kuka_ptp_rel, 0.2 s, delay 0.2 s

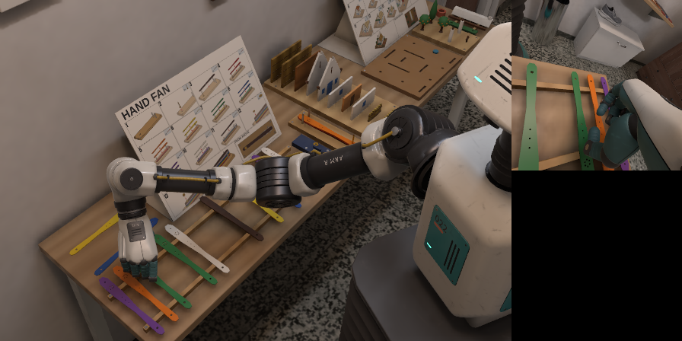R joints 36 33 72 69 -105 -83, 497 -366 827, 2 3 -100, 11 99 4, 9, tips 18 30 106, 17 64 108, 6 43 74, -10 40 66, -21 39 59. Torso joints 324. Base. Camera 547 378 1866, -26 -65 -72, -93 37 0

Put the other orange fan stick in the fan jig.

GRIP(9.5)
SET_base({forward 0.3, left 0.1, turn_left 0.11})
